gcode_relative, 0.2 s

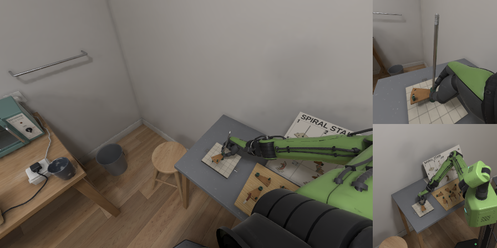R 391 -398 63, 16 47 -87, 95 -32 0, 2, tips 15 36 124, 15 61 125, 7 45 62, -10 43 56. Base. Head -29 46. Camera 121 -39 692, 61 -33 -72, -48 -88 0

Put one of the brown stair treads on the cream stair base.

G91 G1 X0.6 Y0.8 Z-3.7 A0.1 B0.2 C0.1 S0.0
